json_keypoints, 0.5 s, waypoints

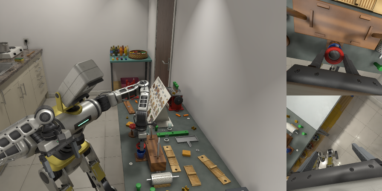R 295 -270 331, 29 0 -96, 0 -100 0, 110. L 332 230 95, 0 0 -100, 64 -77 0, 57. Base. Camera 848 -631 911, -46 78 -43, 86 52 2
{"right": {"points": [259.8, -269.6, 445.9, 295.2, -204.6, 331.2, 294.8, -334.6, 331.1]}, "left": {"points": [331.7, 230.3, 215.1, 356.4, 200.2, 95.3, 307.0, 259.4, 95.0]}, "base": [0.0, 0.0, 0.000]}

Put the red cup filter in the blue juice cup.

{"left": {"points": [332.8, 229.4, 193.7, 357.0, 200.5, 73.8, 308.7, 257.3, 73.5]}}
